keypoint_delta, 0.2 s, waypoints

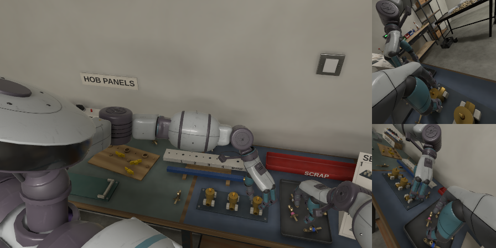R 372 856 656, -8 99 9, -19 -11 98, 28, tips 21 24 153, 22 91 155, 9 54 93. L 239 897 737, 1 100 0, -67 0 74, 26, tips 25 -35 153, 34 -82 155, 8 -80 154. Base. Camera 954, -2 59 81, 100 3 0

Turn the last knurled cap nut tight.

R500500500499500504501501495t500501500i500499500m500500500 L500500501509500489489500511t497490498i499507499m500504499 B500500500
